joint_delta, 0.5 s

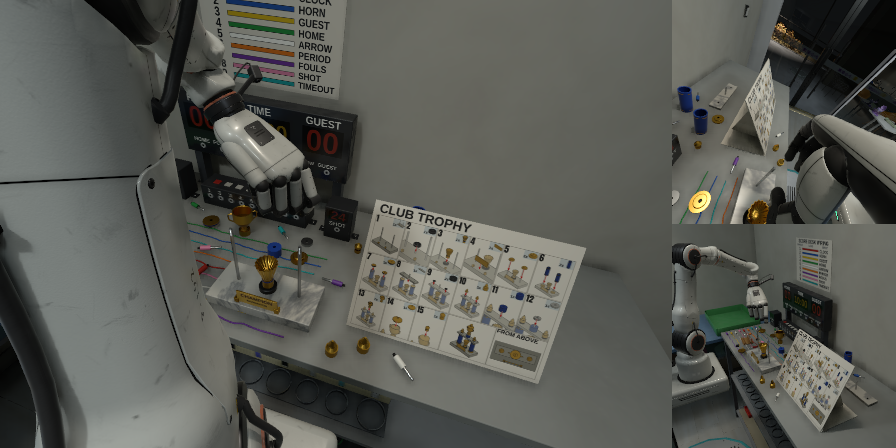R joints -30 6 108 -64 110 110, 474 99 273, 12 -2 -99, -29 -96 -2, 30, tips 22 29 161, 24 97 156, 9 62 105, -14 57 94, -30 55 85. Torso joints 574. Base. Camera 17 -106 634, 77 16 -62, 27 -96 8

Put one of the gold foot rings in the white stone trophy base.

R627648290457570398492t502507494i500497500m500500500r500500500l500500500
